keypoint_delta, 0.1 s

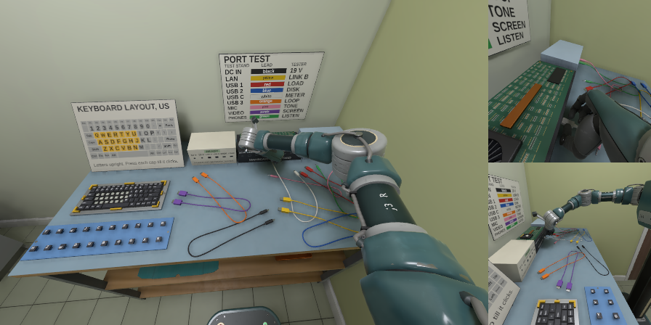R 129 524 557, 2 91 41, 100 -2 -1, 5, tips 19 31 107, 19 58 109, 7 45 63, -10 43 56, -21 41 51. Base. Head -4 45. Camera 569, 0 71 70, 100 0 0

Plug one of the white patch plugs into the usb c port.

R502480483490497504499498506t499497500i499506500m500499504r500498503l500500502 B500500500
